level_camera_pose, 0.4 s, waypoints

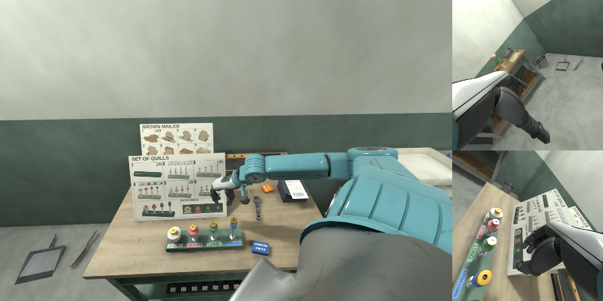R -13 539 406, 0 100 0, -90 0 43, 29, tips 15 25 125, 24 69 126, 6 69 125. L -540 310 -206, -1 100 1, 97 1 -25, 96, tips 15 12 123, 21 -106 124, 4 -106 125. Base. Head -46 36. Camera 1541, 0 59 81, 100 0 0
R497635352500600500410500543029t500500500i500500500m500500500 L365578199499600501597501475096t500500500i500500500m500500500 B500500500 E500500

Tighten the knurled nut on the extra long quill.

R501632344500600500400500491029t499500500 E501500
